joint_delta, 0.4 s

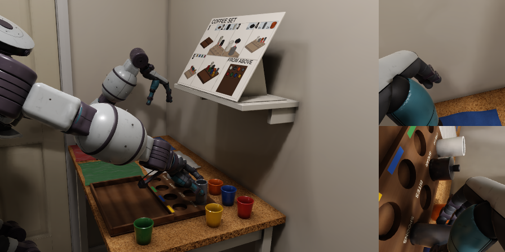R joints 81 117 -78 116 -7 5 38, 524 -706 79, 57 -48 -67, 65 76 -1, 36, tips 22 29 153, 30 85 155, 5 86 154. L joints 96 -10 -27 87 3 -114 30, 839 -112 263, 0 0 -100, -100 0 0, 119, tips 21 13 152, 30 -130 154, 6 -130 154. Torso joints 337. Base. Camera -231 -1388 570, 69 68 -26, 71 -71 4

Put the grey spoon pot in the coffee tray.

R502498497499500500499485t500510498i500493499m500497499
